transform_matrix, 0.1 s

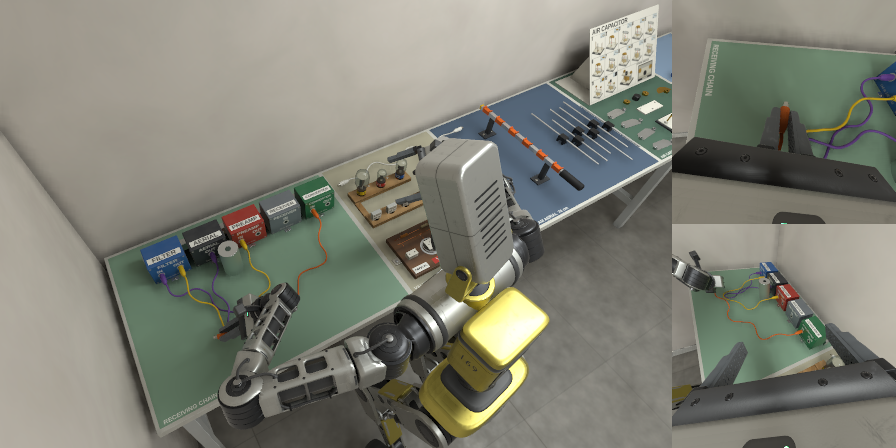R 375 -110 303, 59 66 -47, 81 -47 35, 110. L 404 445 56, 35 73 -59, 90 -43 0, 13. Base. Camera -154 532 1156, 47 -39 -79, -63 -78 1
right matrix: -0.013 0.810 0.586 0.375 0.587 -0.468 0.660 -0.110 0.809 0.353 -0.470 0.303; gripper: 0.110
left matrix: 0.253 0.904 0.345 0.404 0.530 -0.428 0.732 0.445 0.810 -0.002 -0.587 0.056; gripper: 0.013
base: 0.000 0.000 0.000

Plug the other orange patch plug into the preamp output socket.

left matrix: 0.333 0.826 0.456 0.429 0.484 -0.564 0.669 0.410 0.810 -0.002 -0.587 0.078; gripper: 0.000
